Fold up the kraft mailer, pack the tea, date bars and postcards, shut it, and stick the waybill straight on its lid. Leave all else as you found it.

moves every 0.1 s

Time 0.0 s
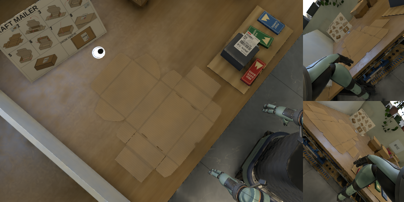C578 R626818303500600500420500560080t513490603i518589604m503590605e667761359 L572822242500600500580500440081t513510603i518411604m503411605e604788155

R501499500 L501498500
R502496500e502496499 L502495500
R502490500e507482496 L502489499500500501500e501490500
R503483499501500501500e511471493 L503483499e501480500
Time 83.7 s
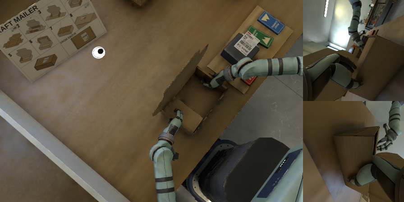C578 R564849352453574548437509423005t509530604i517548604m504548604e668794346 L527838306496579561445549432032t512483605i518437605m503439606e526810194

L503520501494497512500
L503513501491497515500
L503509501489498516500i500503500m500501499
L502506502488499515500
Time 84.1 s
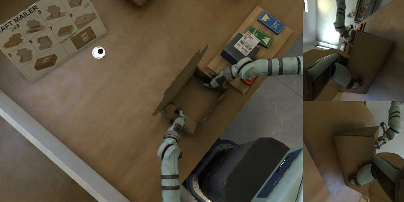C578 R564849352453574548437509423005t509531604i517548604m504548604e668794346 L528845306477583551440529426034t512483605i518435605m503438606e527811196

L502504502488499515500i500504500
L502503501489499515500
L501503501489499515500i500504500
L501502501490499515500t500497499i500501500m500502500
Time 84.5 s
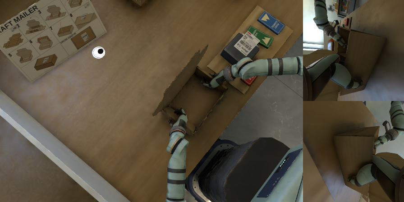C578 R564849352453574548437509423005t509531604i517548604m504548604e668794346 L528846306458583536437502422032t512483605i518437605m503439605e529812202

L500501500495500511500t501494499i500503500m500501500
L498500499499500506500t501486497i500507499m500503499
L498500498501500503500t502477493i500515496m500506498
L498499499503500502500t503470487i499522493m500510497
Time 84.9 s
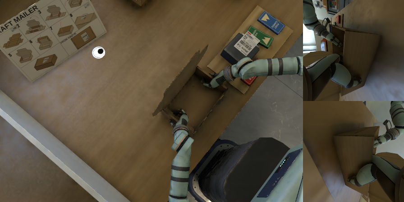C578 R564849352453574548437509423005t509530604i517548604m504548604e668794346 L527847306448579533438492422021t513475603i518440605m503442604e530812202

L498499499505500500500t503476490i499518494m500506498
L497498499506500499500t503474488i499519494m501506498
L497498499507500498500
L497499499507500497500t504473488i499522493m500510497
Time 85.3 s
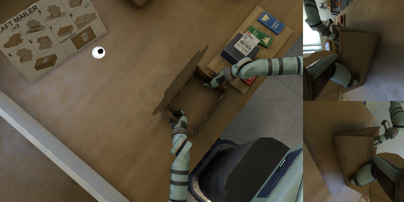C578 R564849352453574548437509423005t509530604i517548604m504548604e668794346 L526846305450576540437499422015t512471602i518443604m504444604e531813199

L497498499506500497500
L497498499506500497500i499520492m500510497
L498498500506500496500t505475488i499518493m501510497
L499497500505500497500t503479491i499512496m501506499
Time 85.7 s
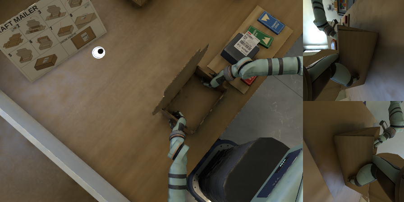C578 R564849352453574548437509423005t509530604i517548604m504548604e668794346 L525846305453575546438509422004t513467602i517451603m504450603e530813195

L499497500t502482493i500508497m500505499
Lt503479490i500511495m500506497
Lt504476488i500513494m500508496
Lt504475487i499514494
Lt504473486i499516493m500511496
hold
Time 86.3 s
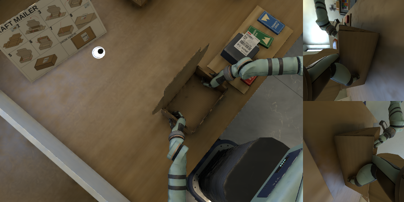C578 R564849352453574548437509423005t509530604i517548604m504548604e668794346 L525846305454575547438511422004t513467602i519451604m504449604e530813195

L500500500500501500500t503476488i497514494m500510496
L501503500496501503500t502483493i495509497m500508497e503502505
L501506501492501507500t501489496i496505498m500505497
L501507502492500508500
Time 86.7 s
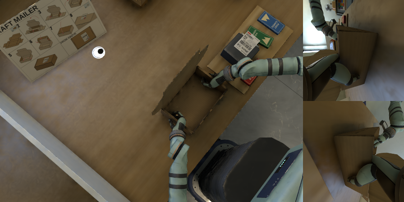C578 R564849352453574548436510423005t509530604i517548604m504548604e668794346 L525847305450575544437504422004t513467603i518451604m503450604e531814197

L501509501494500507500
L500511501496500506500t503487495
L500513501497500505500t503487495i500507498m501503500
L500514500498500504500
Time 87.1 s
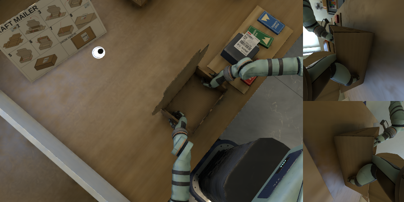C578 R564849352453574548436510423005t509530604i517548604m504548604e668794346 L525848305444573539437494422005t511468603i517451604m503451603e533814199

L499514500500500504500
Lt504487496i500505498
L498513500
hold
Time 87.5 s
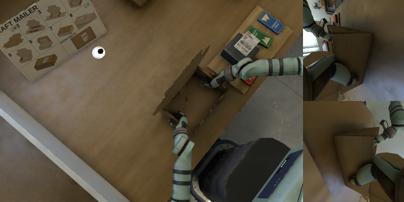C578 R565849352453574548436510424005t509530604i517548604m504548604e668794346 L526848305444573538437492422005t510469603i518452604m504452604e533814200

hold
Re501505495
R498505500e502516487 Lt504487496
Re502525478
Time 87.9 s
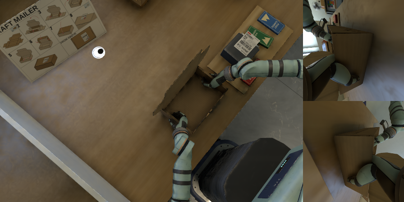C578 R565849352453574548436510423005t510530604i517548604m504548604e668797343 L526849305444573538438492422005t510470604i518452604m504452604e533814200

Rm500497499e501529472
Rt505514495e498530469 Lm500501500
Re496528470
Rm500498499e497518480
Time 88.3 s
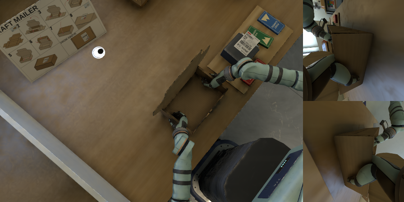C578 R565849352453574548437510423005t510530604i517548604m504547604e667809332 L526849305444573538438492422005t510470604i518452604m504452604e533814200

hold
R499505500
hold
hold
R497500501t504515495 L498504500501501503500
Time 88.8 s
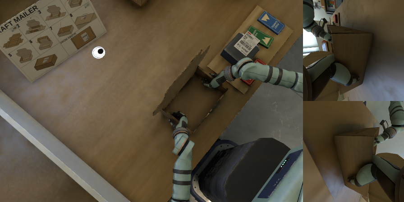C578 R565849352453574548437510423005t510530604i517548604m504548604e667810330 L526848305444573538438492422005t510469604i518452604m504451604e533815200

R496497502499499502500t503511496i500497499 L498498501500501502500t503490497i500503499
R497497501t501504499i500499500m500499500 L498497501501501502500t501497499i500502499m500501499
Rt499499500i500500499m500501500 Lt499501500i500501500m500500499
R500497498t499499500i500501500 Lt499502500i500499500m500499500
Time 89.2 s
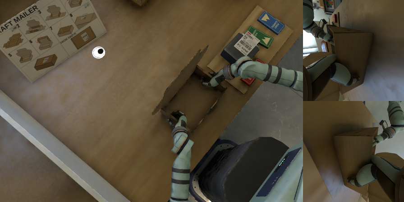C578 R564848353452574547437508423007t510529604i518549604m504548605e667810331 L525848306443573538437491423007t511470604i518450604m504451604e532814200

Rt500498500i500502500m500502500 Lt499502500i500499500m500498500
Rt500498500i500503500m500503500 L501499499t499502500i500498500m500497501
Rt500497500 Lm500498500
Rm500503500
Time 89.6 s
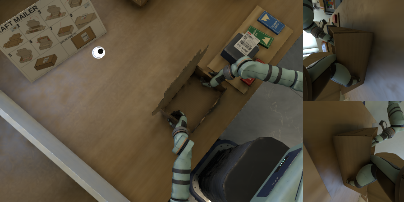C578 R563848353452574547437508423013t510525604i518552604m504551605e667810331 L525848306443572538437491423012t510473604i518448604m504448604e533814200

R501498499t502497500i500503501m500503500 L501498499t500502500m500499500
R504492496498500498500t502496500i500504501m500505500 L504493496499500498500t501504500i500498500m500496500
R507485494497500495500t502498500m500504501 L506486494497500496500t502504500
R508478493496500494500t501496500i500505501m500505501 L508480493496500496500t502506500i500494501m500494501
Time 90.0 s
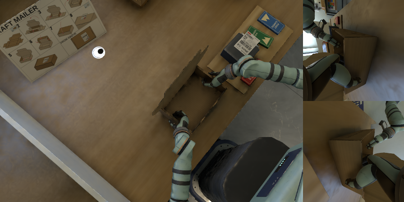C578 R566843351455577545437508423021t512522604i518555605m504556605e668808333 L527844304445576536437491423018t511477604i518447604m504445604e532814200

R508474492495501495500t501498500 L509477492496499496500t502503500m500497501
R509475491496501496500t501495500i500506500m500505500e504489510 L509476492496499495500t501506501i500493501m500494501
R510478491497500496500t501498500i500502500m500501500e505490508 L508477493496499495500t501503500i500497500m499498500
R511483493497499497500t500494500i500506500m500505500e506490507 L506480493497499495500t500506500i500494500m499494500
